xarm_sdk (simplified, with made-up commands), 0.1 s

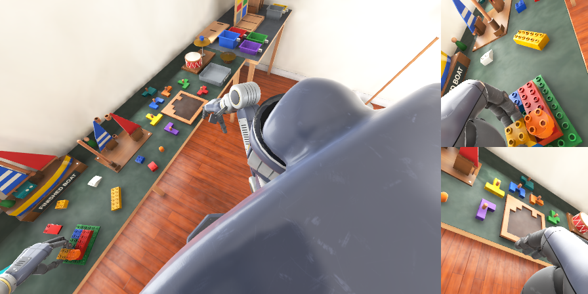R 377 -340 203, 0 0 -100, 100 0 0, 96, tips 15 -12 123, 21 106 124, 4 106 125, -13 107 122, -28 104 102. L 454 367 45, 1 -3 -100, -64 77 -3, 25, tips 13 -27 124, 23 -67 125, 5 -67 124, -10 -43 56, -22 -42 51. Base. Camera 74 -51 726, 34 -37 -87, -73 -68 0
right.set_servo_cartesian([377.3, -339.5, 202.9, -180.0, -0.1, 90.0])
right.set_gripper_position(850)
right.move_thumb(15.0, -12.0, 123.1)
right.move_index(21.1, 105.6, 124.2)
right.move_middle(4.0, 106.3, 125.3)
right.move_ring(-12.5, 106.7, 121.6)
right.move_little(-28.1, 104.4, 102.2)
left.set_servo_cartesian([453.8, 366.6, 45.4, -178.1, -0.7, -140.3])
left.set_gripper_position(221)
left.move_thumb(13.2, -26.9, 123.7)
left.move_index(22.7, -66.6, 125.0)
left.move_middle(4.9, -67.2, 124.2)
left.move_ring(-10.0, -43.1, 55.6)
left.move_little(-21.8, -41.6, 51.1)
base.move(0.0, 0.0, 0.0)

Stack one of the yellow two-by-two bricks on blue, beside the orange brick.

right.set_servo_cartesian([378.3, -338.7, 203.3, -179.9, -0.1, 90.0])
left.set_servo_cartesian([452.5, 366.5, 40.3, -178.5, -1.0, -140.5])
left.set_gripper_position(90)
left.move_thumb(19.3, -66.3, 105.8)
left.move_index(21.0, -45.3, 117.5)
left.move_middle(4.9, -48.1, 116.6)
left.move_ring(-10.1, -43.4, 55.4)
left.move_little(-21.3, -41.1, 51.6)
base.move(0.1, 0.2, 0.0)
